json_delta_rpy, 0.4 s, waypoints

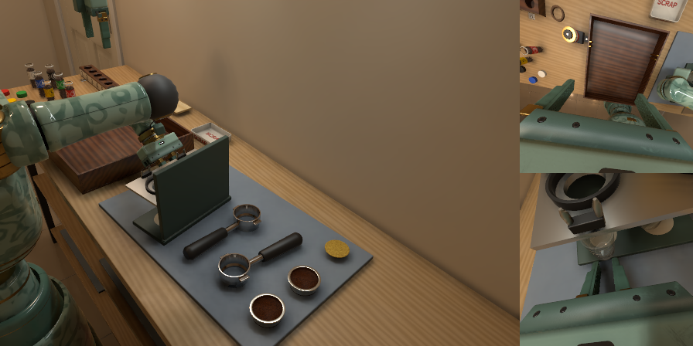R 482 -142 45, 14 -69 -71, -98 -19 -1, 22. L 466 235 337, -1 1 -100, 0 -100 -1, 110. Base. Camera 45 -960 694, 55 61 -56, 76 -65 4

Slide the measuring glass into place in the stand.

{"right": {"position": {"x": 5.6, "y": -27.4, "z": -0.1}}, "left": {"position": {"x": 0.0, "y": -0.1, "z": 0.1}}}
